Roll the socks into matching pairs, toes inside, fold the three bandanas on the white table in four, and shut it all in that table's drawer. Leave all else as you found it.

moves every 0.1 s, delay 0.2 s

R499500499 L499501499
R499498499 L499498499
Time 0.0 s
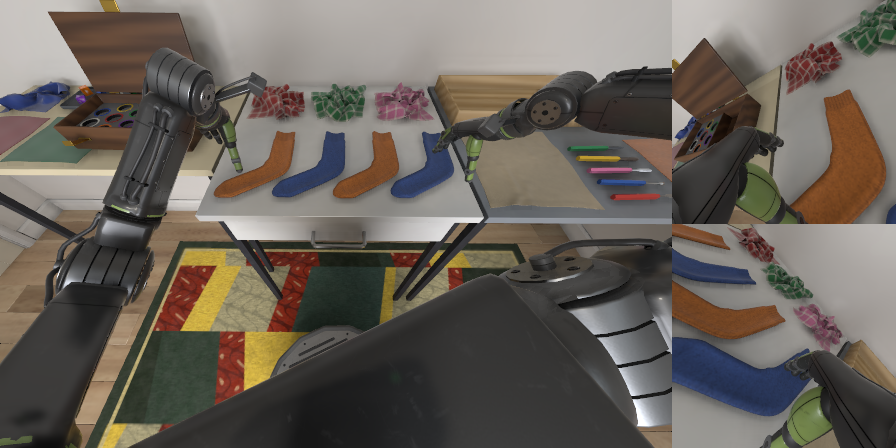C556 R574592364500600500459500591096t515488623i521606624m504606625r487607622l472604602e622520280 L442585363500600499540499409096t515512623i521394624m504394625r487393622l472396602e418578284 E477556

R499493499e500492499 L500492499e501490501
R500485499e500483499 L500484499e501482501
R500477499e500478499 L500477499e501476501
R499475499e500477498 L499475499e501475502
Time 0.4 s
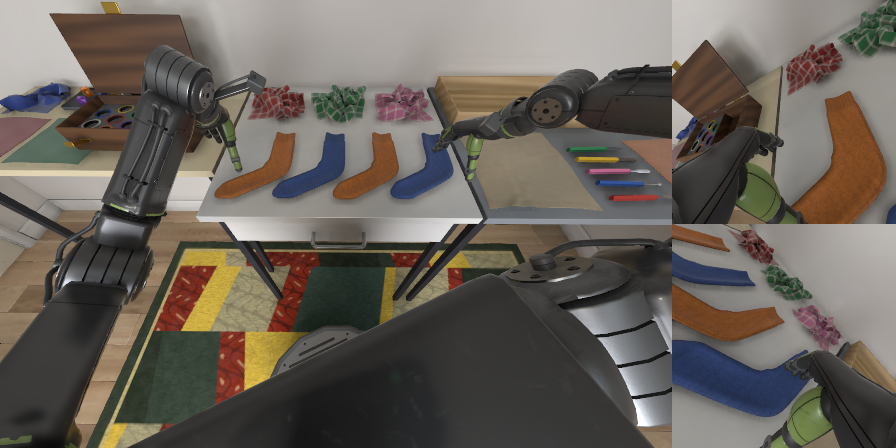C556 R574592364500600500459500591096t515488623i521606624m504606625r487607622l472604602e622521280 L441584363500600499541499409096t515512623i521394624m504394625r487393622l472396602e418578284 E477556

R499477499e500479499 L500478499e501477502
R500479499e500481499 L500480499e501478501
R500481499e501481499 L500481499e501479501
R499481499e500480500 L499481499e501479501
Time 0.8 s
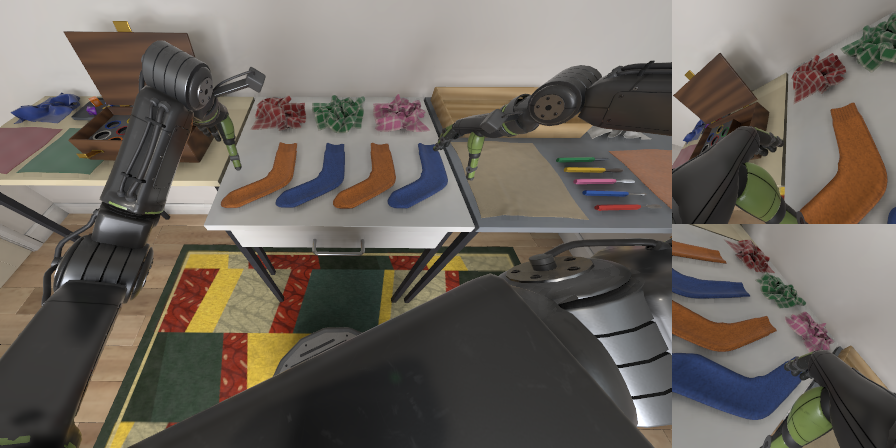C556 R574591364500600500459500591096t515488623i521606624m504606625r487607622l472604602e622520280 L442583363500600499540499409096t515512623i521394624m504394625r487393622l472396602e419577284 E477556

R499481499e500480500 L499482499e500479501
R499481499e500480499 L499482499e500479501
R499484499e500482500 L499485498e500481500
R499491498e501485501 L500491498e500486499
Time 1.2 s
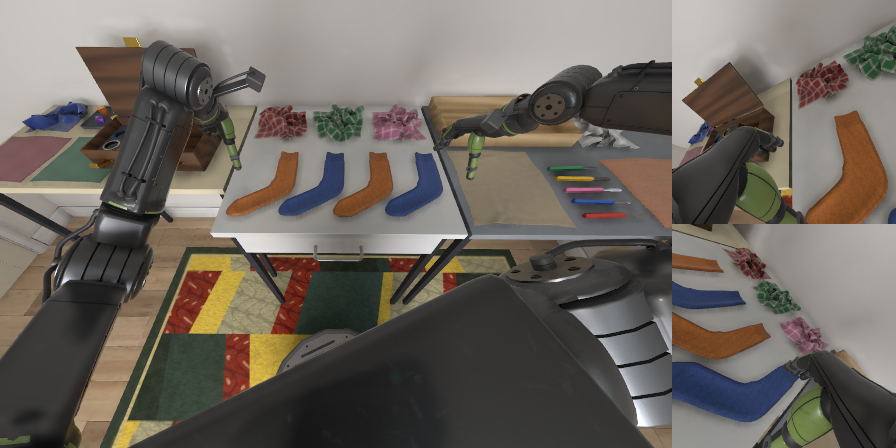C556 R574591364500600500459500591096t515488623i521606624m504606625r487607622l472604602e622520280 L441583363500600499540499409096t515512623i521394624m504394625r487393622l472396602e419577284 E477556

hold
hold
hold
hold
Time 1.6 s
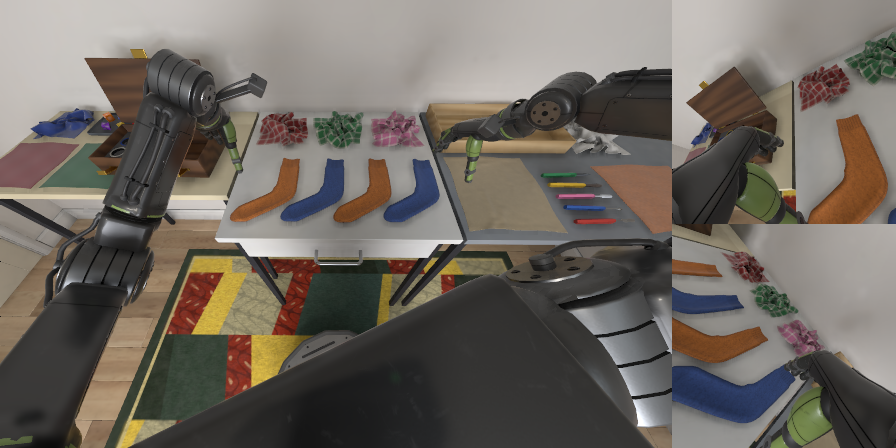C556 R574593363500600500459500591096t515488623i521606624m504606625r487607622l472604602e622520280 L442585362500600499540499409096t515512623i521394624m504394625r487393622l472396602e418578283 E477556

hold
L499500498
R498500500 L497500497 B501500498
R496500500500499500500 L496500495500499500500 B502500496
R494500500 L495500494 B502500494
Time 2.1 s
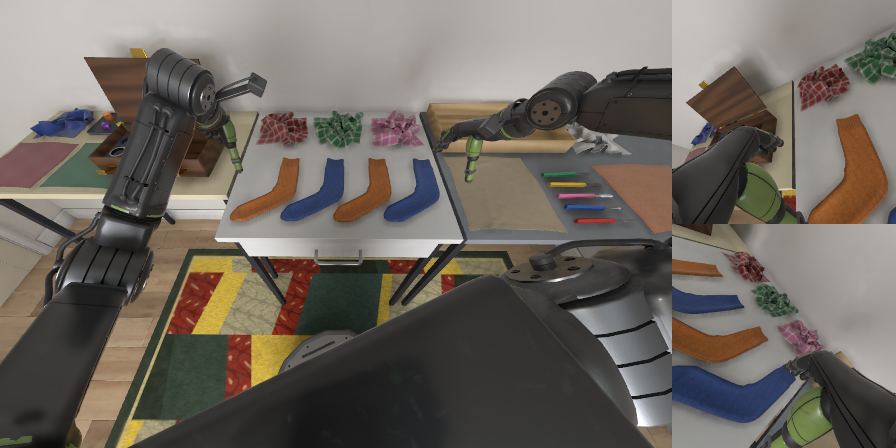C556 R574593363500600500459500591096t515488623i521606624m504606625r487607622l472604602e622520280 L442585362500600499540499409096t515512623i521394624m504394625r487393622l472396602e418578283 E477556

R493500500500498500500 L493501493500498500500 B503500492
R491500499 L491501490500498500500 B504500490
R490500500501498500500 L490500489500497500500 B505500488
R488501500500497500500 L489501488500497500500 B506500486
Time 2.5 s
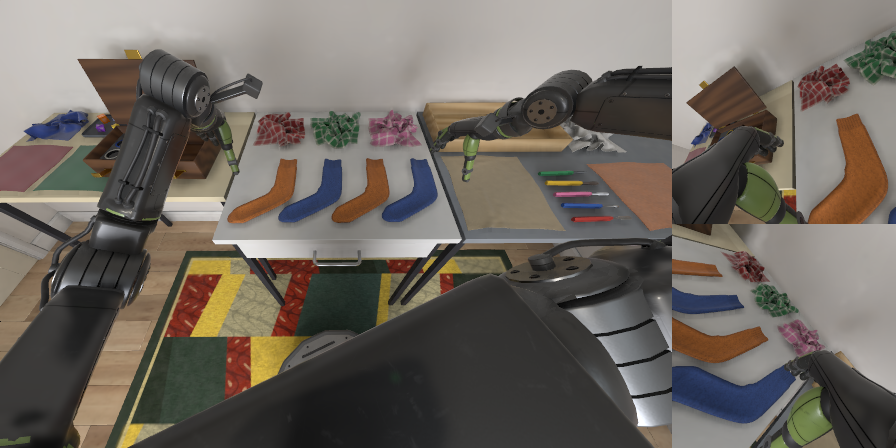C556 R572592364500600500458500591096t515488623i521606624m504606625r487607622l472604602e622521282 L439585360500600499542499409096t515512623i521394624m504394625r487393622l472396602e417578282 E477556

R487500500500496500500 L488500486500497500500 B506500484
R486500501500496500500 L487500484500497500500 B507500483
R485500500500496500500 L487500482500496500500 B508500482
R484500500500496500500 L486501481500496500500 B508500480
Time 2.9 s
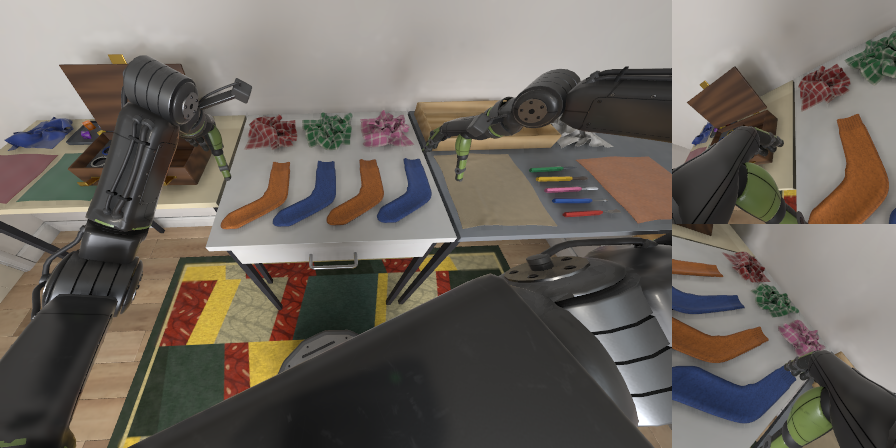C556 R567592364500600500454500589096t515488623i521606624m504606625r487607622l472604602e622523284 L435585355500600499546500411096t515512623i521394624m504394625r487393622l472396602e413580279 E477556

R483501500500496500500 L485501481500496500500 B508499479
R483501499501496500500 L485501480500496500500 B509499478
R482500499500496500500 L486501479500495500500 B509500477
R481500499500495500500 L485501478499495500500e486501488 B509500477
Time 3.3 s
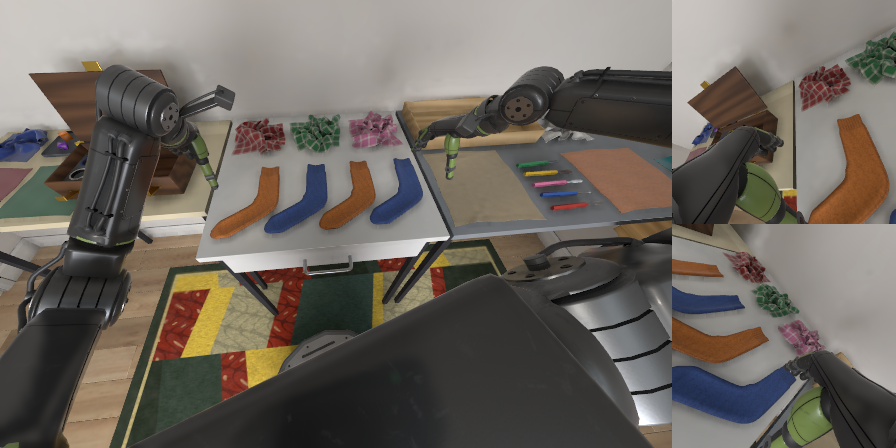C556 R561592365500600500449500586096t515488623i521606624m504606625r487607622l472604602e622528288 L429585348500600500551500414096t515512623i521394624m504394625r487393622l472396602e409583275 E477556

R480500498500495500500 L484500476499495500500e479494486 B510500476
R480501498500495500500 L485500476500496500500e473488483 B510500476
R481501498500495500500 L486500477500496499500e472485482 B510500476
R481500497501495500500 L486501476500495499500e474484481 B509500476
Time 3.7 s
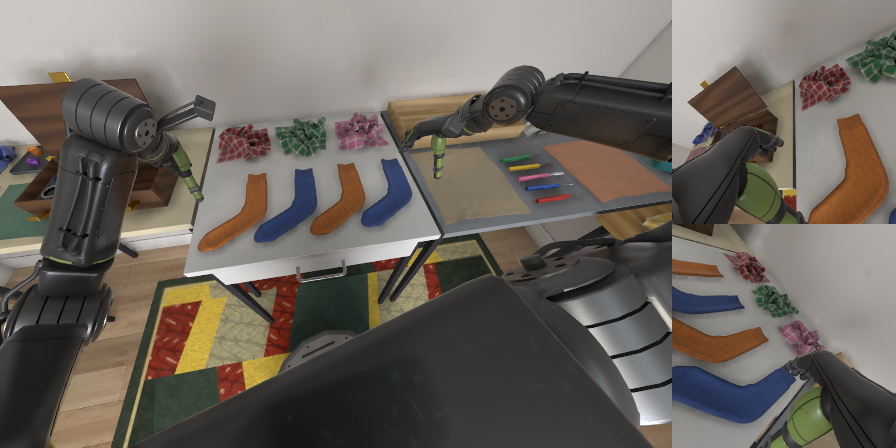C556 R553592365500600500443500582096t515488623i521606624m504606625r487607622l472604602e622537293 L423585339500600500557500418096t515512623i521394624m504394625r487393622l472396602e402584269 E477556

R482500497501495500500 L486500475500495500500e476486480 B509500476
R482500497500495500500 L487500475499495500500e479486481 B509499476
R482501496500496500500 L488501477499495500500e481486482 B510499477
R483501497500496500500 L489501479500496500500e483489481 B509500478
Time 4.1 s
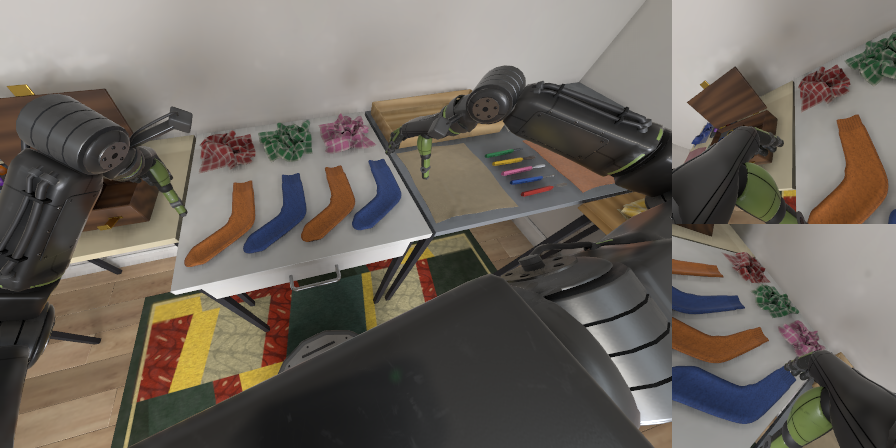C556 R545593364500600500437500578096t515488623i521606624m504606625r487607622l472604602e620554299 L417585329500600500563500422096t515512623i521394624m504394625r487393622l472396602e391579260 E477556

R484501496500496500500 L489501478500496499500e485490481 B509500479
R484499495500496500500 L490501477500496499500e487490482 B508500480
R485500496500496499500 L491500480500496500500e489490485 B507500482
R487501497500496500500 L492500482499497500500e491492486 B507500483
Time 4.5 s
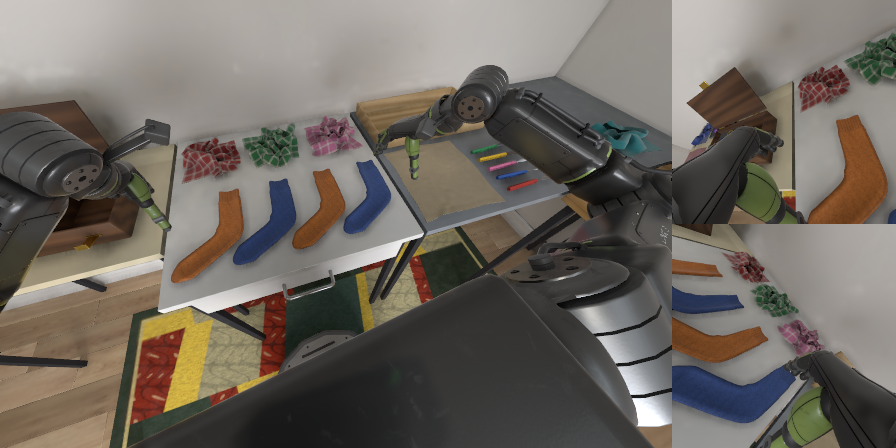C556 R538593363499600500432500574096t515488623i521606624m504606625r487607622l472604602e615565304 L413585319500600500568500426096t515512623i521394624m504394625r487393622l472396602e384574251 E477556

R489501496500497500500 L493500483499497500500e492492487 B507500484
R490501497500497500500 L495501485500497500500e493493488 B506500486
R490501497 L495501487e494494489 B505500488
R492500497500498500500 L496501488500498500500e495495491 B504500490
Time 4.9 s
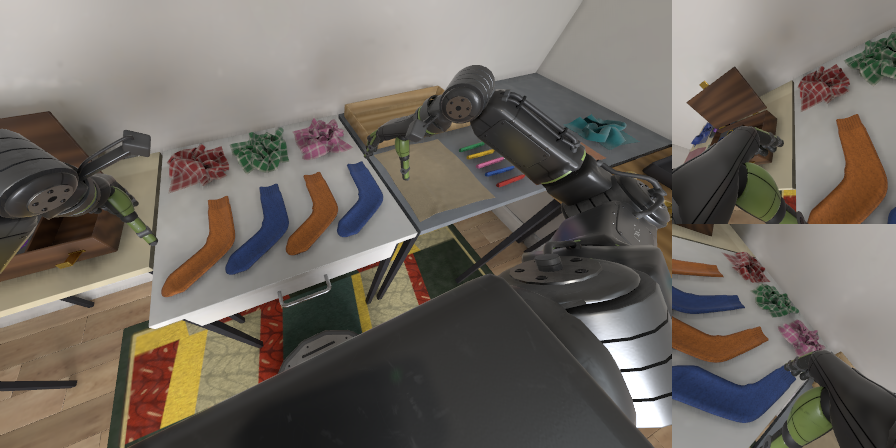C556 R532593362500600500428500570096t515488623i521606624m504606625r487607622l472604602e611570308 L409585312500600499572500430096t515512623i521394624m504394625r487393622l472396602e380571245 E477556

R494500497 L497501490 B503500491
R496500497500499500500 L498501493500499500500 B502500494
R497500498 L498500495 B502500496
hold
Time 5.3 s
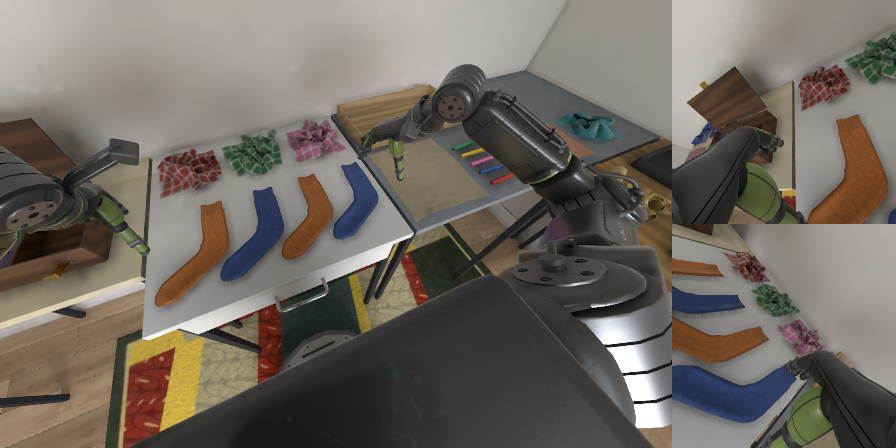C556 R529592361500600499426500568096t515488623i521606624m504606625r487607622l472604602e608572311 L408585307500600500574500432096t515512623i521394624m504394625r487393622l472396602e378569240 E477556

L499501498
hold
hold
hold
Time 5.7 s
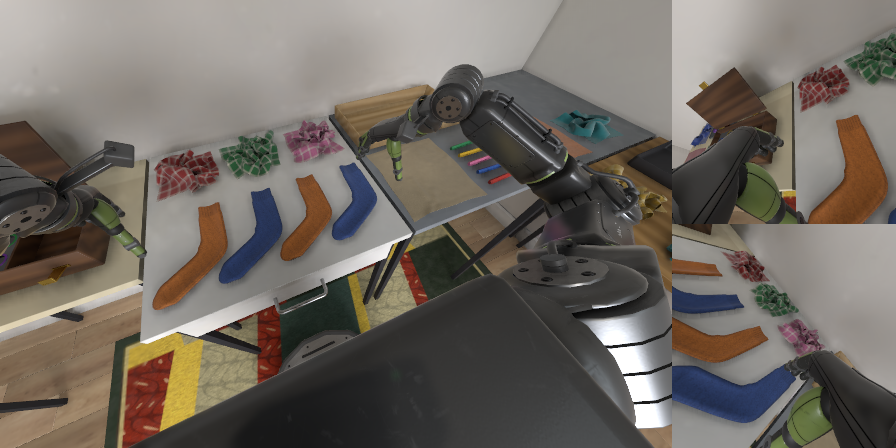C556 R528592361500600500426500567096t515488623i521606624m504606625r487607622l472604602e608573311 L407585306500600500574500433096t515512623i521394624m504394625r487393622l472396602e377569239 E477556

hold
E503500
E521499
E550499
E576498
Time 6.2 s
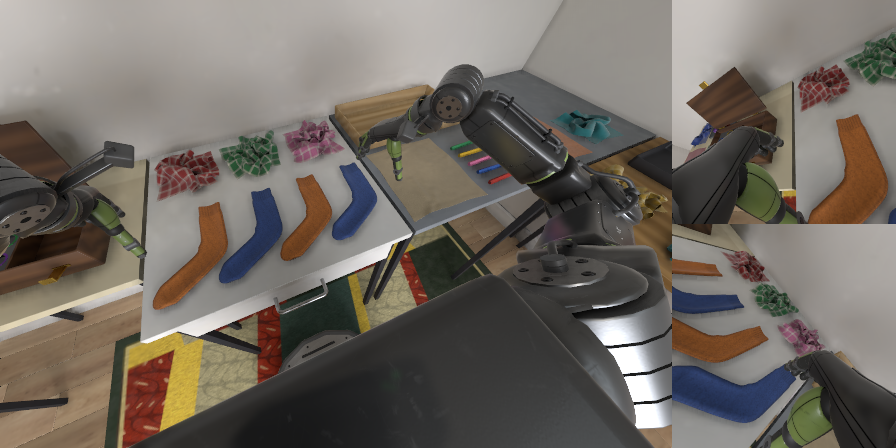C556 R528592361500600500426500568096t515488623i521606624m504606625r487607622l472604602e608573311 L407585306500600500574500432096t515512623i521394624m504394625r487393622l472396602e377569239 E477556

E584498
E569498
hold
hold
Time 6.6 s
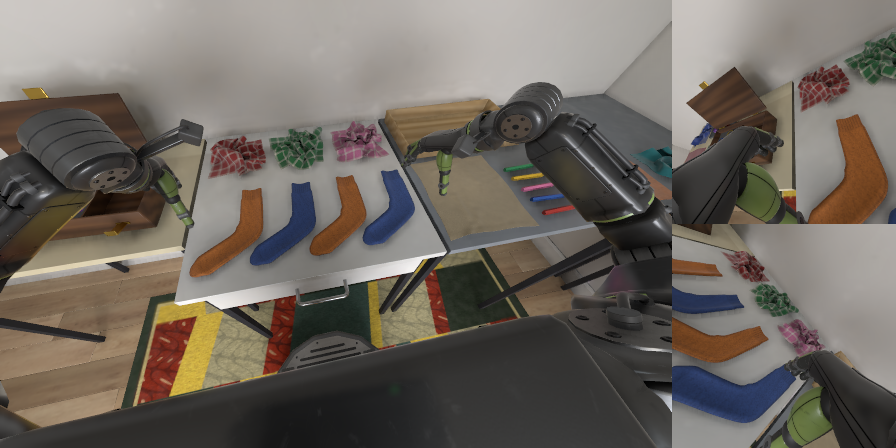C555 R560592350500600500446500584096t515488623i521606624m504606625r487607622l472604602e624573281 L429585328500600500554500416096t515512623i521394624m504394625r487393622l472396602e382569271 E492555

hold
hold
hold
hold
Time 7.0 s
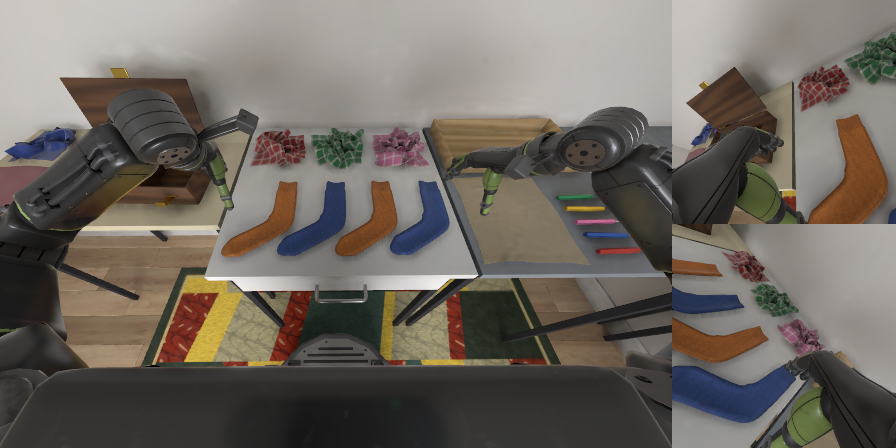C555 R575592341500600500458500591096t515488623i521606624m504606625r487607622l472604602e629573264 L443585338500600500541500409096t515512623i521394624m504394625r487393622l472396602e389569288 E500555

hold
R497501501t500510501i500490501m500489500r500489500l500492504 L505501498500504500500t500490501i500510501m500511500r500511500l500508504
R494501503500501500500t500512501i500488501m500488500r500488500l500491505 L511501497500507500500t500489501i500512501m500512500r500512500l500509505e500494503
R493501503t500513501i500487501m500488500r500489500 L514501497500509500500t500487501i500513501m500512500r500512500e499489503
R492501504500501500500t500512500i500489500m500488500r500488500l501493503 L514501497500510500500t500488500i500511500m500512500r500512500l501507503e498487502
R491501505500501500500t500512500i500489500m500488500r500488500l501491503 L515502496500511500500t500488500i500511500m500512500r500512500l501509503e498488502
